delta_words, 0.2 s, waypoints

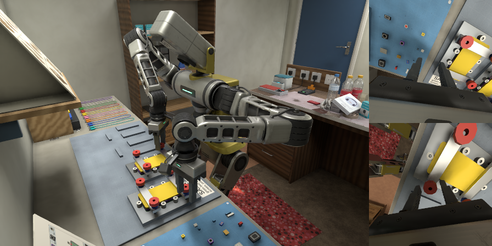R -120 500 880, 0 100 0, -30 0 -95, 47. L -10 459 524, 0 100 -1, -67 0 74, 41. Base. Camera 1425, -1 42 91, 100 3 0

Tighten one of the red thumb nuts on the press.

R up 4 ccw 2 L right 0 B500500500
